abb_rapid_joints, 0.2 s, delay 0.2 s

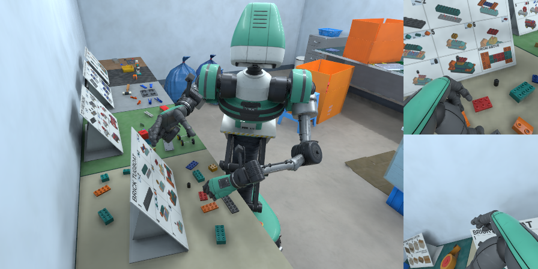R joints 43 34 -15 131 4 -86 115, 577 -219 367, 85 44 -29, 46 -89 1, 96, tips 15 -12 123, 21 106 124, 4 106 125, -13 107 122, -28 104 102. L joints 54 10 -47 79 76 -77 -9, 463 -105 63, -46 -22 -86, -44 90 0, 33, tips 15 -14 124, 15 -80 126, 6 -44 74, -10 -40 66, -21 -39 60. Torso joints 230. Base. Camera 1182 0 754, -84 -18 -51, -21 98 0
T_ROB_R: MoveAbsJ [42.8,33.7,-14.7,130.6,4.4,-85.9,114.9], vmax, fine, tool0;
T_ROB_R: g_MoveTo 96.0;
T_ROB_R: Set_thumb [14.9,-11.9,123.1];
T_ROB_R: Set_index [21.1,105.6,124.2];
T_ROB_R: Set_middle [3.9,106.2,125.3];
T_ROB_R: Set_ring [-12.6,106.7,121.6];
T_ROB_R: Set_little [-28.1,104.4,102.2];
T_ROB_L: MoveAbsJ [54.0,9.7,-46.8,78.9,75.6,-77.0,-8.7], vmax, fine, tool0;
T_ROB_L: g_MoveTo 32.6;
T_ROB_L: Set_thumb [14.8,-14.1,124.1];
T_ROB_L: Set_index [15.2,-79.8,125.7];
T_ROB_L: Set_middle [6.2,-43.6,74.1];
T_ROB_L: Set_ring [-9.9,-40.1,66.1];
T_ROB_L: Set_little [-21.4,-39.2,59.7];
Set_torso [230.0];
Set_base [0.0,0.0,0.0];

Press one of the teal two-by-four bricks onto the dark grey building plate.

T_ROB_L: MoveAbsJ [54.2,5.4,-49.8,76.2,72.2,-74.2,-9.1], vmax, fine, tool0;
T_ROB_L: Set_thumb [14.8,-13.9,124.0];
T_ROB_L: Set_index [15.2,-79.7,125.8];
T_ROB_L: Set_middle [6.2,-43.6,74.2];
T_ROB_L: Set_little [-21.1,-39.2,59.8];
Set_base [-0.1,-0.2,0.0];
